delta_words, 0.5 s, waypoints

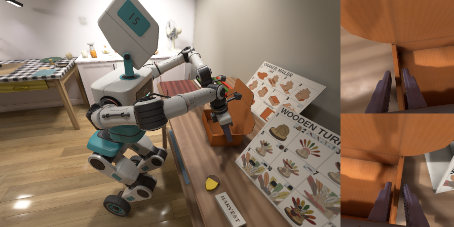R 275 526 584, 38 92 1, 4 0 -100, 25. L 271 529 806, 39 92 1, 5 0 -100, 25. Base. Camera 585, 0 56 83, 100 0 0

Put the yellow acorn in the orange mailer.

R left 34 up 45 near 63 tipaway 1 cw 11 tipleft 3 L left 14 up 60 away 68 tipaway 0 B500500500
